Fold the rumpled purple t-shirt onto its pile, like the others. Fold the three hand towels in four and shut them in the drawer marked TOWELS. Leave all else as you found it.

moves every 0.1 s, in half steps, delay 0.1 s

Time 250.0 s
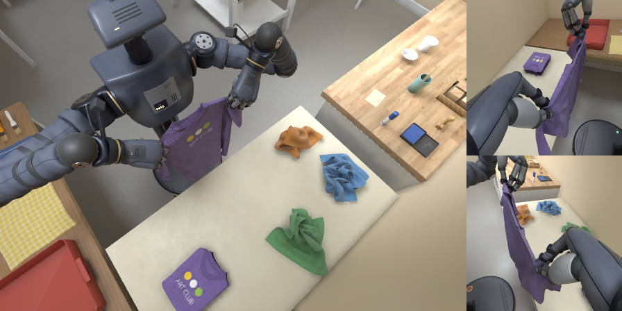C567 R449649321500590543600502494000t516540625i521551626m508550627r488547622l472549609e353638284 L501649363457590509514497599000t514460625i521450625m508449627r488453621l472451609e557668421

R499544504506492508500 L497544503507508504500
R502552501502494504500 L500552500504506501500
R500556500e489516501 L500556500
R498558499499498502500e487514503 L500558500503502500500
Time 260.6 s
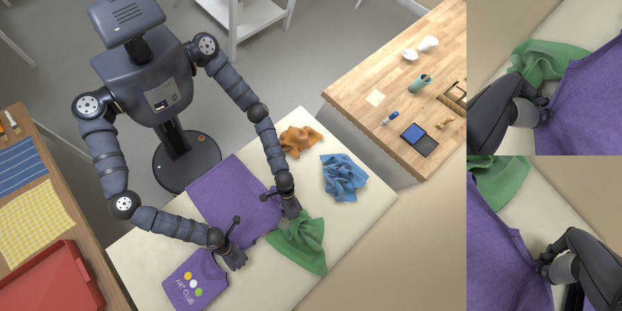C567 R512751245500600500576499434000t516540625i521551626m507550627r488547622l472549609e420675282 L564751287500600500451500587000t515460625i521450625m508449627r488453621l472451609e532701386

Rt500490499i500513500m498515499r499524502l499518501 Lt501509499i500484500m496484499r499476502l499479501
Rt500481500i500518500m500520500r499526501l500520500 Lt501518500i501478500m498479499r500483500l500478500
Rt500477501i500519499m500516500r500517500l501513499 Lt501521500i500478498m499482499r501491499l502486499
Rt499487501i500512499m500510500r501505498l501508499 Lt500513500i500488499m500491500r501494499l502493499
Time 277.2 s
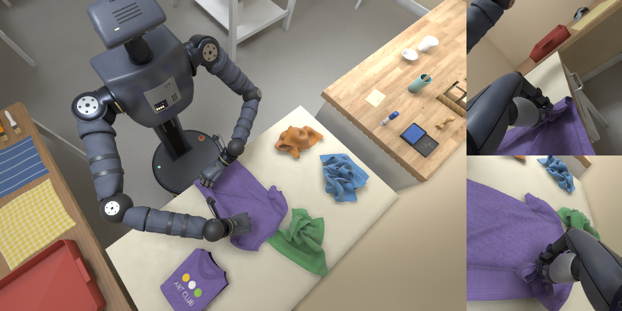C567 R513739277500600500594500533000t515540625i522551626m506551625r487547622l473557608e414675280 L474744322467589469565545561000t513456624i522449626m504450627r487453622l473451610e529721424

R520516514500488500500 L511512509492500509500
R517520511500490500500 L511512509494500508500
R515520510500492500500 L509512508492500506500
R512520510500492500500 L508512506493500505500
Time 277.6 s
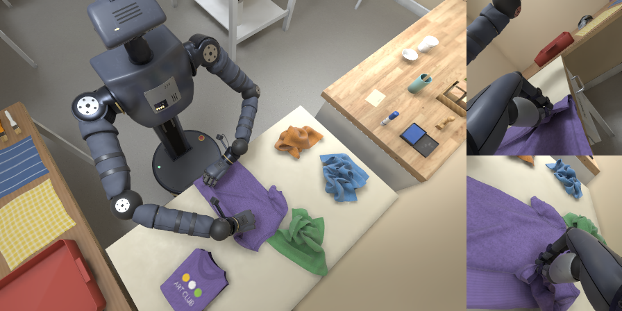C567 R517742280500600500592500540000t514541625i522551626m506551625r487547622l473557608e420678283 L476746323461585464562553558000t513456624i522449626m504450627r487453622l473451610e528722429

R511518509500492500500 L505512507496500505500
R508514506500494500500 L503510505496500505500
R505510504498496499500 L503506503
R502506501 L502504501499500502500
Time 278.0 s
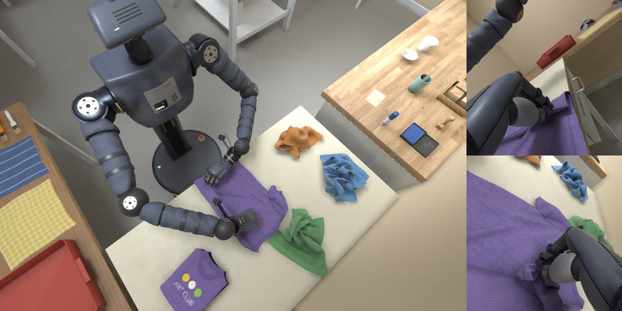C567 R519746281500600500589500545000t514541625i522551626m506551626r487547622l473557608e424681285 L477748324459582461560557556000t513456624i522449626m504450627r487453622l473451610e526723432

hold
hold
hold
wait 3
R504500501502498501500
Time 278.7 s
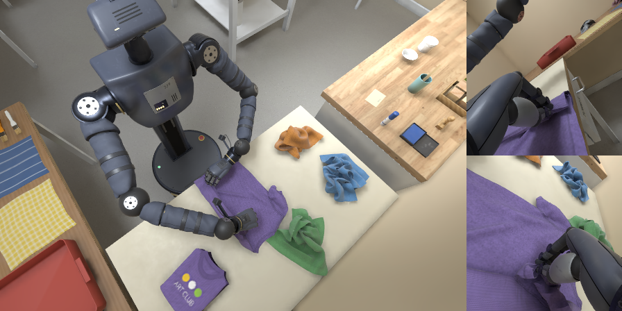C567 R520747281500600500589500545000t514541625i522551626m506551626r487547622l473557608e424682286 L477748324458582461560558556000t513456624i522449626m504450627r487453622l473451610e525723433

R508502499502496501500 L502500501
R513502500500494500500 L503500503
R516502503500492500500 L503502503
R517502501500492500500 L503502503
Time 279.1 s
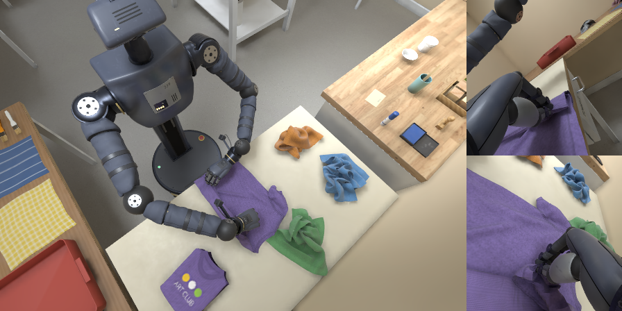C567 R522747281500600500588500548000t514541625i522551626m506551626r487547622l473557608e427682287 L478748325458582461560558556000t513456624i522449626m504450627r487453622l473451610e525723433

R516504500500492500500 L503500503
R516504500500494500500 L505500504
R516502500500494500500
R513500500500494500500 L503502503
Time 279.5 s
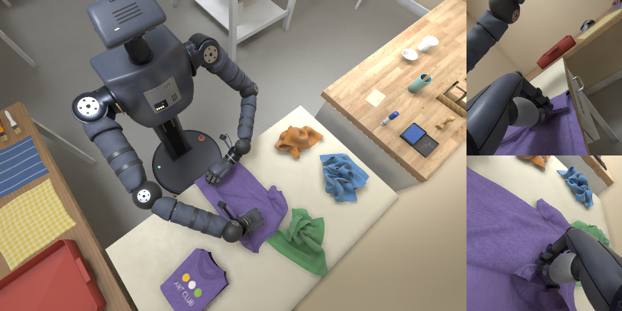C567 R525748281499600501585500553000t514541625i522551626m506551626r487547622l473557608e434682292 L479749325458582461560557556000t513456624i522449626m504450627r487453622l473451610e525723433

R507500501
hold
R500500500
hold
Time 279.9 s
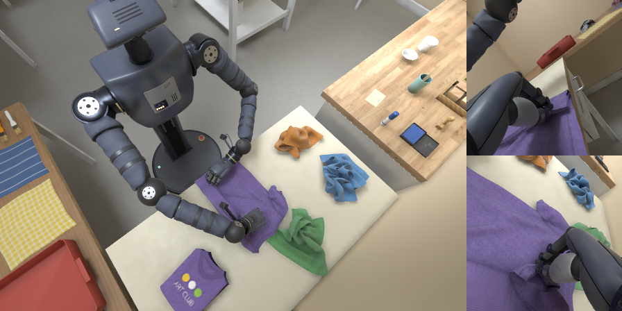C567 R526748281499600501584500555000t514541625i522551626m506551626r487547622l473557608e437682294 L479749326458582461560558556000t513456624i522449626m504450627r487453622l473451610e525723434

hold
hold
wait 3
Rt505536481i497480490m499490494r500501500l500501501 Lt506468483i497519491m501512493r500499500l499499500
Rt503520491i499492496m499499498r500503499l499505501 Lt504483492i499507496m501502496r500493501l499495500
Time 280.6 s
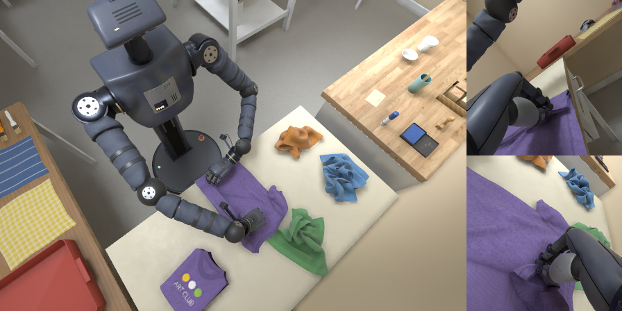C567 R526748281499600501584500555000t514541625i522551626m505551626r487547622l473557608e437682294 L479749325458582461560557556000t513456624i522449626m504450627r487453622l473451610e525723434

Rt501497498i499510500m499511499r498516501l500506501 Lt502506499i499491499m499491498r499483502l498487501
Rt501484500i499516500m501512500r500516500l500511500 Lt500520502i500484500m497486499r500482500l500481500
Rt501481501i499515499m500515500r500517500 Lt502522502i498484500m498487499r501487500
Rt500486501i499511499r501509500l500506500 Lt501515501i499490500r501494499l501493499
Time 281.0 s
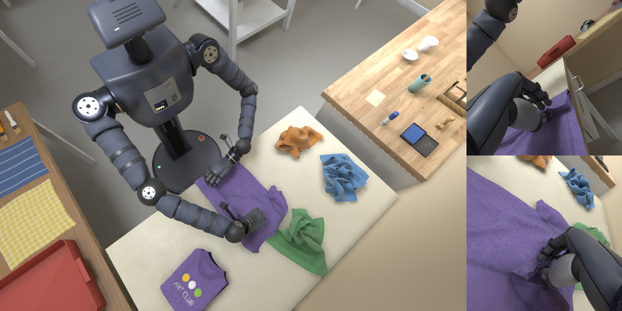C567 R526748281499600501584500555014t515533624i521563626m504562625r487562622l472567609e437682294 L479749325458582460560558556013t515466624i522438625m504438626r487436623l472435610e525723434

Rt500495500i500504499m500505500 Lt500504500i499497500m500496500l501497499
Rt501500500i500500501 Li500501500m501499500
Rt500501500 Ll500499500
R500500500i500499500 Lt500499500
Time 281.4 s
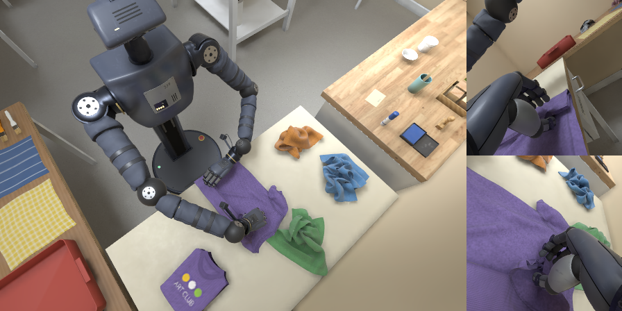C567 R526748281499600501584500555029t515525624i521569626m504569625r487569622l472570609e437682294 L479749325458582460560558556027t515475625i521432625m504432625r488432622l473430609e525723434

Rm500499500
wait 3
R502494501 L503496503
R505480504 L512484510
R505466504498500499500 L523474519503498500500
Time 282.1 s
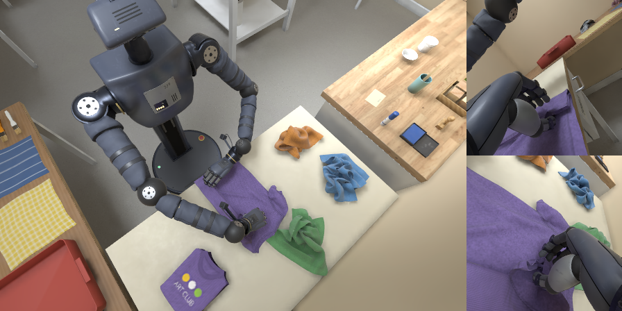C567 R527748282499600501584500555028t515525624i521568625m504568625r487569622l472570609e438682294 L479749326458582461560558556026t515474625i521433625m504432625r488432622l472430609e526723434

R503460505e488474483 L531468528504496498500
R498458506 L539464532505492497500
R492462506500502500500 L544464531508490494500
R486468507500504500500 L547468528511488493500
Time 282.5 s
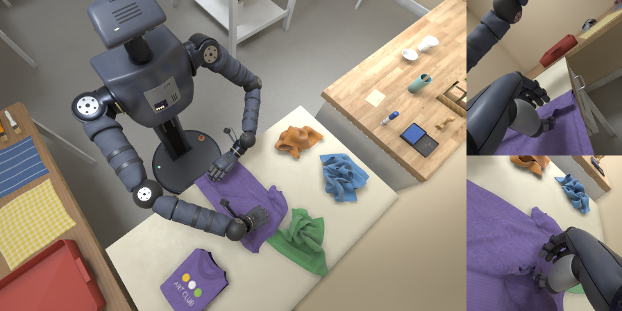C567 R527740283500600500584500555028t515525624i521568625m504568625r487569622l472570609e435677291 L486742331461583461559555559026t515474625i521433625m504432625r488432622l472430609e530718440

R481470508501504498500 L549470525511486493500
R477472509501504498500 L551470526509486492500
R476474511 L552472525510486490500
R473478514500502500500 L555474522512486492500e528454523
